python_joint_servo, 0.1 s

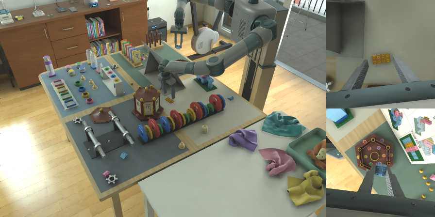R joints 87 64 -98 129 -98 82 3, 457 -323 974, 0 0 -100, 89 -46 0, 31. L joints 73 20 -92 66 88 -80 72, 674 109 837, -16 -8 -98, -44 90 0, 74. Torso joints 781. Base. Camera 1176 1614 2024, -22 -74 -64, -96 29 0
right.servo_j([1.524, 1.125, -1.709, 2.256, -1.704, 1.439, 0.049])
right.gripper.move(0.031)
left.servo_j([1.280, 0.342, -1.601, 1.150, 1.542, -1.389, 1.257])
left.gripper.move(0.074)
torso.move(0.781)
base.move(0.000, 0.000, 0.000)

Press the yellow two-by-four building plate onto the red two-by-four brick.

right.gripper.move(0.000)
left.servo_j([1.255, 0.333, -1.609, 1.132, 1.518, -1.361, 1.261])
